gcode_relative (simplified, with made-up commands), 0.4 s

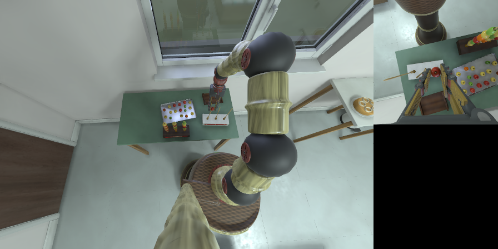R 509 104 248, -27 -2 -96, -6 100 0, 28. Base. Camera 32 203 1083, 35 6 -93, 18 -98 0

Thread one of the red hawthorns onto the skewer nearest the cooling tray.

G91 G1 X3.9 Y3.5 Z-80.6 A0.0 B0.0 C0.0 S24.1
